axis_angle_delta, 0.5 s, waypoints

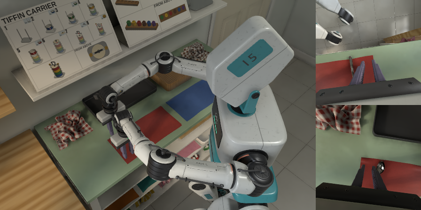R 585 -138 851, -1 0 -100, -74 -67 1, 27. L 511 -28 829, 0 0 -100, 74 67 0, 28. Base. Camera 360 675 1942, 1 -67 -74, -100 -2 0

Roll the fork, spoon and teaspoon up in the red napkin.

right position: 1.4 0.8 -4.4; rotation: -0.01 -1.00 -0.04 0.6
left position: 0.0 0.0 -2.6; rotation: -0.70 -0.71 0.04 0.1
